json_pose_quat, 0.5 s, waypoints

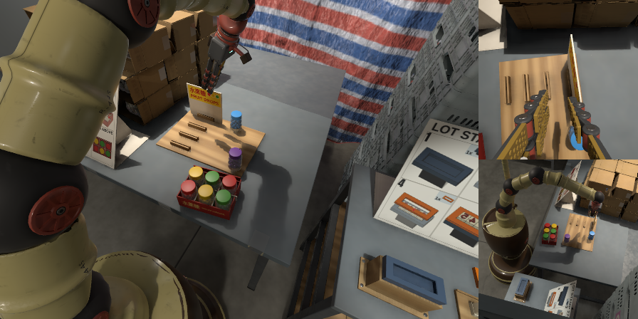R 694 231 215, -4 36 -93, 100 7 -1, 29. Base. Camera 136 -225 632, 57 33 -76, 54 -84 4
{"arm": {"position": [0.694, 0.231, 0.215], "rotation": [0.137, -0.671, -0.719, -0.120], "gripper": 0.029}, "base": [0.000, 0.000, 0.000]}

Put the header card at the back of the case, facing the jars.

{"arm": {"position": [0.735, 0.251, 0.203], "rotation": [0.141, -0.642, -0.744, -0.121]}}
